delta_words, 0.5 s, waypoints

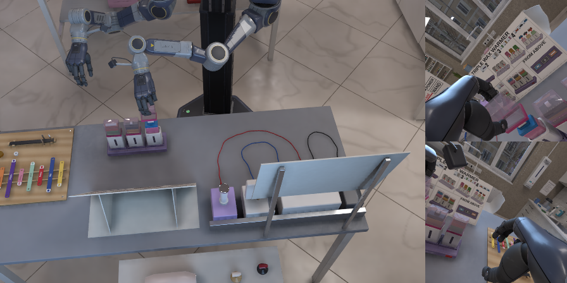R -506 1248 1138, 10 94 -32, -16 -30 -94, 57, tips 15 11 124, 24 83 126, 6 83 126, -10 41 66, -21 39 59. L -258 1263 994, 19 95 -23, -5 25 97, 31, tips 14 -21 124, 23 -67 125, 6 -67 125, -10 -42 56, -22 -42 51. Base. Camera 1520, -1 83 56, 100 1 0

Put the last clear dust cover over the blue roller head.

R right 2 near 1 tipaway 0 open 1t500500500i500501500m500500500l500500500 L right 3 down 36 away 2 tipaway 0 close 15t501484497i499506498m499508497r500500500l501501500 B500500500
